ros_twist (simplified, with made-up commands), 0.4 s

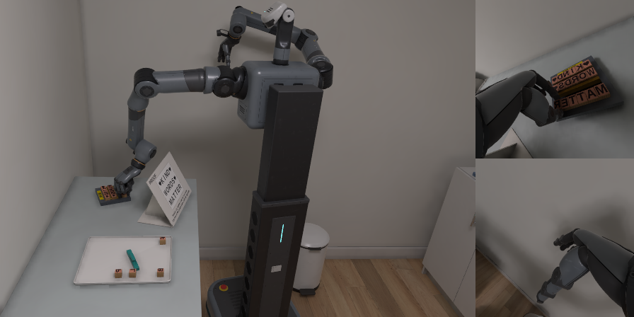R 498 85 551, 0 0 -100, 100 0 0, 96, tips 17 -13 122, 29 106 123, 6 107 125, -18 107 121. L 199 604 32, 0 1 -100, 40 -92 0, 8, tips 16 -30 123, 25 -63 125, 6 -45 64, -13 -42 56. Base. Camera -1386 691 959, 85 -32 -42, -32 -94 8

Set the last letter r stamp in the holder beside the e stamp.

right_twist: {linear: {x: 0.000, y: 0.000, z: 0.000}, angular: {x: 0.00, y: 0.00, z: 0.00}}
right_gripper: {position: 0.096}
right_thumb: {thumb_x: 0.000, thumb_y: 0.000, thumb_z: 0.000}
right_index: {index_x: 0.000, index_y: 0.000, index_z: 0.000}
right_middle: {middle_x: 0.000, middle_y: 0.000, middle_z: 0.000}
right_ring: {ring_x: 0.000, ring_y: 0.000, ring_z: 0.000}
left_twist: {linear: {x: 0.000, y: -0.001, z: 0.002}, angular: {x: 0.00, y: 0.00, z: 0.00}}
left_gripper: {position: 0.012}
left_thumb: {thumb_x: -0.003, thumb_y: 0.016, thumb_z: 0.002}
left_index: {index_x: 0.000, index_y: -0.017, index_z: 0.002}
left_middle: {middle_x: 0.000, middle_y: 0.000, middle_z: 0.000}
left_ring: {ring_x: 0.000, ring_y: 0.000, ring_z: 0.000}
cmd_vel: {linear: {x: 0.000, y: 0.000}, angular: {z: 0.000}}
